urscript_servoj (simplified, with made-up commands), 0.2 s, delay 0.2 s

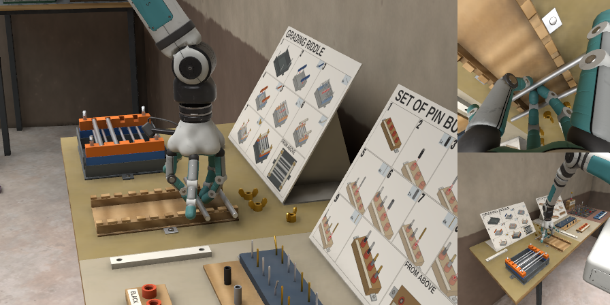R joints 30 64 83 0 33 -22, 573 -293 30, 0 0 -100, 99 -13 0, 15, tips 0 -16 147, 113 -37 129, 8 12 147, -9 13 147, -111 -36 131. Torso joints 861. Base. Camera 145 -1547 578, 34 88 -33, 93 -37 -1
servoj([0.5196, 1.1144, 1.4434, -0.0021, 0.5830, -0.3915])
rq_move(231)
set_thumb([0.000, -0.016, 0.147])
set_index([0.113, -0.037, 0.129])
set_middle([0.008, 0.012, 0.147])
set_ring([-0.009, 0.013, 0.147])
set_little([-0.111, -0.036, 0.131])
set_torso([0.861])
set_base([0.000, 0.000, 0.0000])

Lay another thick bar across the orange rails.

rq_move(255)
set_thumb([0.000, -0.014, 0.147])
set_index([0.114, -0.037, 0.128])
set_middle([0.005, 0.006, 0.147])
set_ring([-0.006, 0.007, 0.147])
set_little([-0.113, -0.037, 0.129])
set_base([0.000, 0.000, 0.0001])
